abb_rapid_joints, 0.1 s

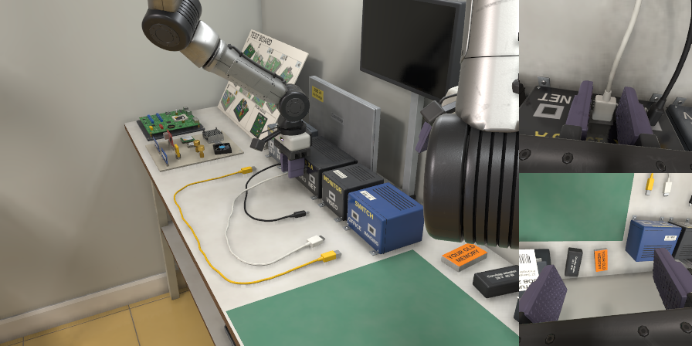R joints -36 12 -6 136 23 -95 26, 170 -190 274, 0 29 -96, 21 94 29, 94. L joints 25 31 -72 67 43 -54 13, 389 252 51, 0 1 -100, 49 87 0, 28. Torso joints 658. Base. Camera -518 -371 604, 69 56 -45, 61 -79 -5
T_ROB_R: MoveAbsJ [-35.9,11.5,-5.6,136.1,22.6,-94.9,26.4], vmax, fine, tool0;
T_ROB_R: g_MoveTo 94.0;
T_ROB_L: MoveAbsJ [25.1,31.2,-72.0,66.7,42.9,-53.8,13.2], vmax, fine, tool0;
T_ROB_L: g_MoveTo 28.5;
Set_torso [657.5];
Set_base [0.0,0.0,0.0];

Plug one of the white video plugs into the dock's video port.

T_ROB_L: MoveAbsJ [25.1,31.2,-72.0,66.7,42.9,-53.7,13.1], vmax, fine, tool0;
T_ROB_L: g_MoveTo 30.7;
Set_base [0.1,0.0,0.0];
